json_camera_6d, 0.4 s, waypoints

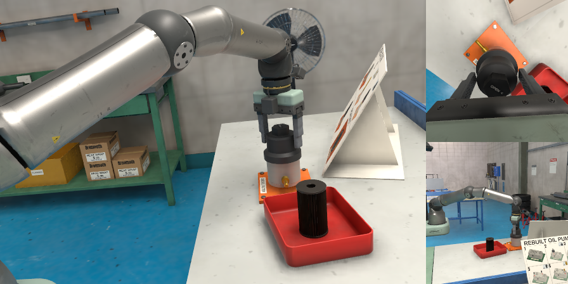R 164 -5 987, 13 94 33, 73 13 -67, 82. Base. Camera 1315, -13 -94 -33
{"arm": {"position": [0.164, -0.005, 0.987], "rotation": [0.666, -0.328, 0.670, 0.734, 0.128, -0.667], "gripper": 0.082}, "base": [0.000, 0.000, 0.000]}

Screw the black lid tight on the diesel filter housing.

{"arm": {"position": [0.164, -0.005, 0.987], "rotation": [0.671, -0.327, 0.665, 0.729, 0.130, -0.672], "gripper": 0.061}, "base": [0.000, 0.000, 0.000]}
